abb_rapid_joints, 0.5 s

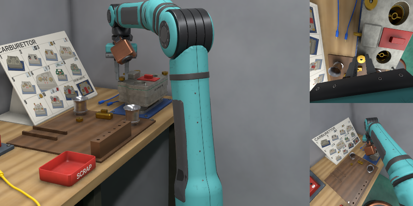R joints 12 7 90 0 83 -156, 713 -142 126, 0 0 -100, -59 -81 -1, 22. Camera -736 672 539, 80 -53 -30, -55 -83 0
MoveAbsJ [12.4,6.6,89.6,0.2,83.4,-156.3], vmax, fine, tool0;
g_MoveTo 21.9;

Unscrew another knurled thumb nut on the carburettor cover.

MoveAbsJ [12.2,6.6,89.5,-0.1,83.6,-129.7], vmax, fine, tool0;
g_MoveTo 36.9;
